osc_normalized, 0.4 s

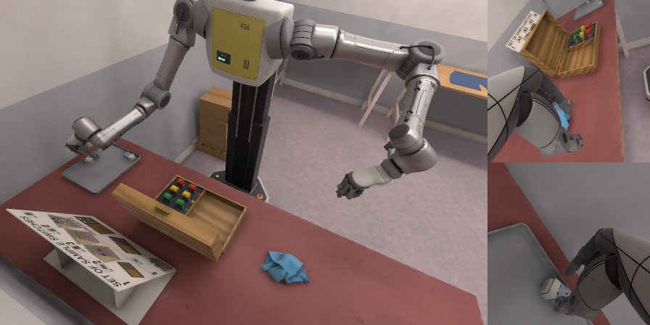R 571 -523 55, -21 -8 -97, 33 -94 0, 20, tips 14 26 134, 17 77 136, 6 47 80, -11 44 71. L 336 588 262, 0 -1 -100, -56 83 -1, 21, tips 14 -25 134, 17 -76 136, 7 -47 80, -11 -44 71. Base. Camera 931 428 847, -65 -26 -71, -46 88 10

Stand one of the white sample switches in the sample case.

[0.005, 0.000, -0.081, 0.006, 0.005, -0.004, 0.61, 0.000, 0.000, 0.000, 0.000, 0.000, 0.000, 0.000, 0.000, 0.000, 0.000, 0.000, 0.000, 0.000, 0.000, 0.000, 0.000, 0.000, 0.000, 0.60, 0.000, 0.000, 0.000, 0.000, 0.000, 0.000, 0.000, 0.000, 0.000, 0.000, 0.000, 0.000, 0.000, 0.000, 0.000]
